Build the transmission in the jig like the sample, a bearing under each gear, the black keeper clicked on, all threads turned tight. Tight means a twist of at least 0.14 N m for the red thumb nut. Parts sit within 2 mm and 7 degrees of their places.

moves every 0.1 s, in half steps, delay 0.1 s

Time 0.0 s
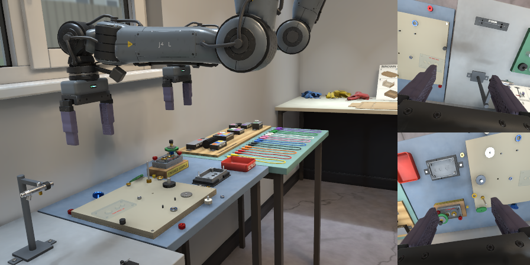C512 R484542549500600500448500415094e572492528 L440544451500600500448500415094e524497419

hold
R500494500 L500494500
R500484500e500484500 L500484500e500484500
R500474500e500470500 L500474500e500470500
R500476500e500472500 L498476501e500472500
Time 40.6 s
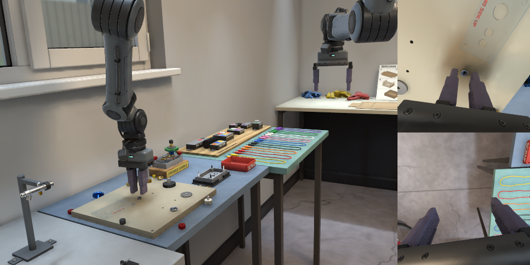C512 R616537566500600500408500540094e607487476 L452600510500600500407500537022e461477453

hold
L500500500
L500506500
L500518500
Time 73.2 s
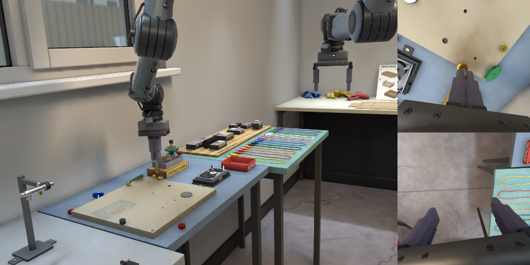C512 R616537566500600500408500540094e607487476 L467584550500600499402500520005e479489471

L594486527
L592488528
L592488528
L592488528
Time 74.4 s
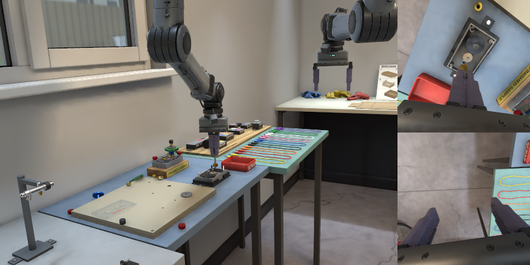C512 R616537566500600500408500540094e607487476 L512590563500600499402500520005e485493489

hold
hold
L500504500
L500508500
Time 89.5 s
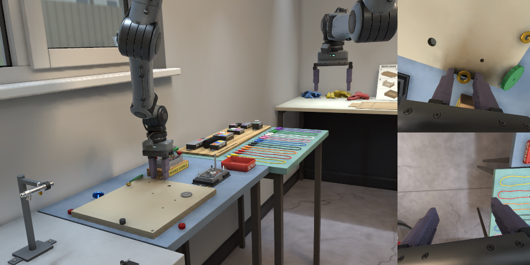C512 R616537566500600500408500540094e607487476 L463604552500600500407500537035e467489486

hold
hold
hold
hold
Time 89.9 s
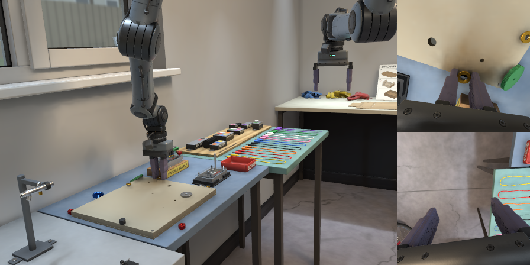C512 R616537566500600500408500540094e607487476 L463604552500600500407500537023e467489486

hold
L508488498
L522478499
L546474499
L567476502
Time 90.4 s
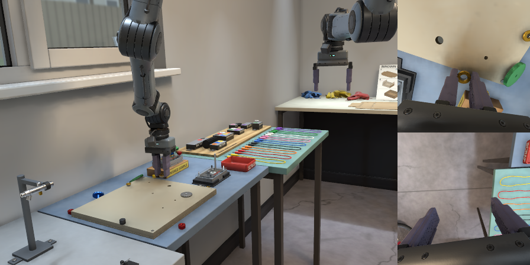C512 R616537566500600500408500540094e607487476 L469600552500600500407500537023e468489482

L583478503
L589480502
L593482501
L591484502
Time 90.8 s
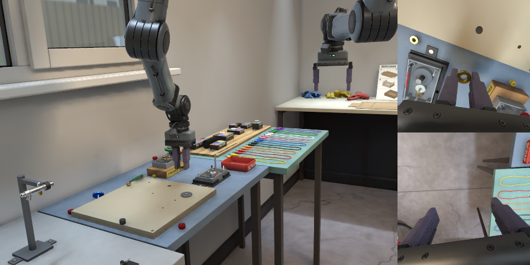C512 R616537566500600500408500540094e607487476 L488595552500600500407500537023e474490479

L587490501
L576500502
L551510500
L527516501
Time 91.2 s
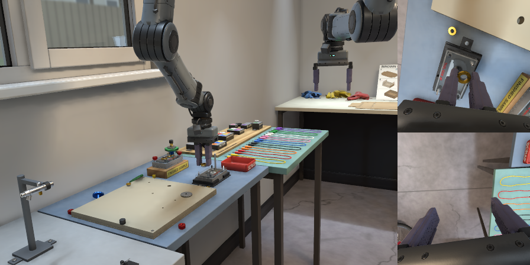C512 R616537566500600500408500540094e607487476 L505595553500600500407500537023e478491482

L509512500
hold
hold
hold
L500504500
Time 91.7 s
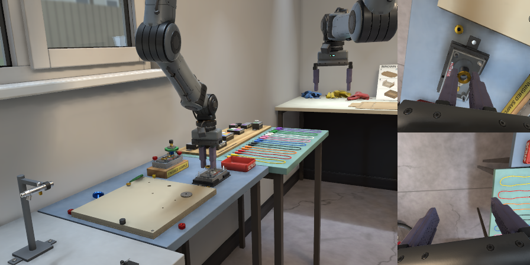C512 R616537566500600500408500540094e607487476 L506596553500600500407500537023e478491483

L500508500
L500508500
L500508500
L500506500
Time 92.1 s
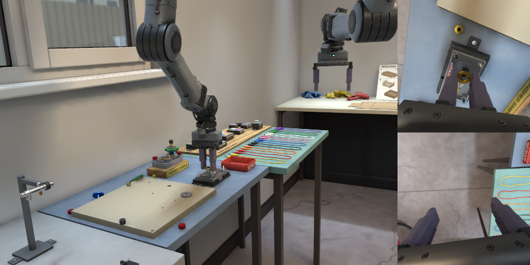C512 R616537566500600500408500540094e607487476 L506598553500600500407500537023e479491484

L500504500
hold
hold
hold
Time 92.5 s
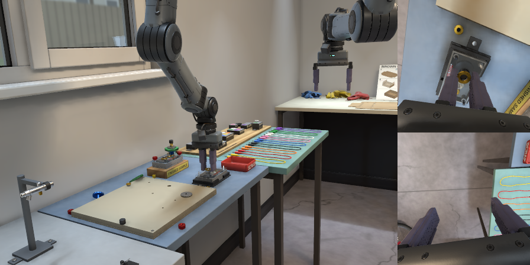C512 R616537566500600500408500540094e607487476 L506599553500600500407500537023e479492484

L498508501
L499514503
L499512503
L500508500
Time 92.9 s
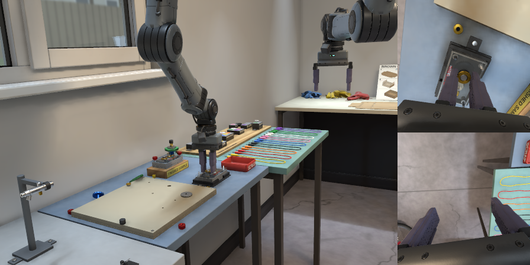C512 R616537566500600500408500540094e607487476 L506601553500600500407500537023e479492486

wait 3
L500500500500500500510
L500500500500500500507
hold
hold
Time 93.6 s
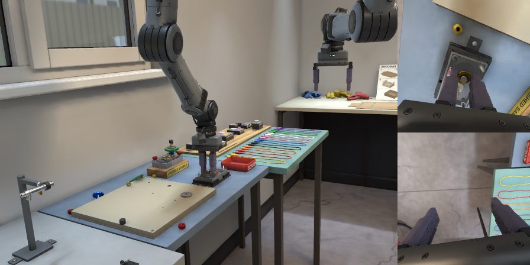C512 R616537566500600500408500540094e607487476 L506601553500600500407500537023e479492486

hold
hold
L497490499
L493470499
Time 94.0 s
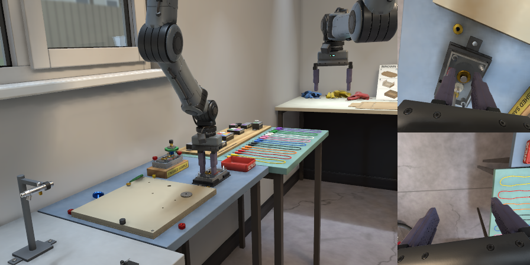C512 R616537566500600500408500540094e607487476 L506601553500600500407500537030e479492485

L478462495
L456462492500498500500
L432472487500498500497
L413488483500496500500
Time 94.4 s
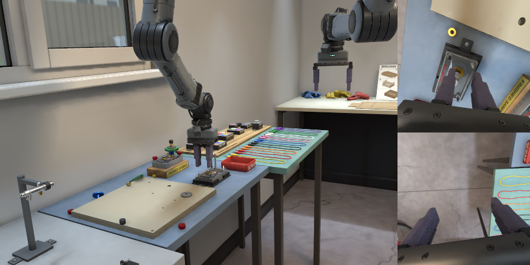C512 R616537566500600500408500540094e607487476 L499593552500600500407500536030e475490478

L401500482
L399508483500496500500
L398510484498496501500
L397510482498496501500
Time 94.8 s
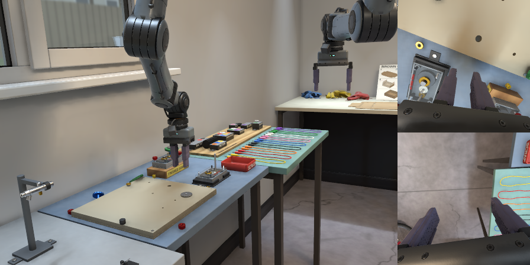C512 R616537566500600500408500540094e607487476 L477593547500600500406500533027e470488474

L397510482500494500500
L399510481
L402510484501496502500
L406510484
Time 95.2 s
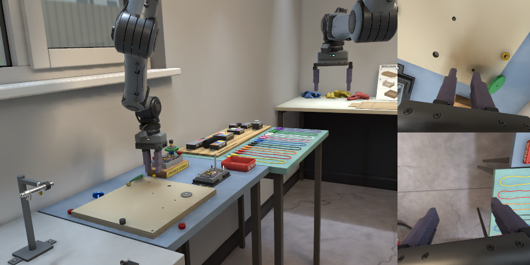C512 R616537566500600500408500540094e607487476 L454596543500600500405500530027e464486475

L423512485500498500500
L447514491
L474512497
L490506498
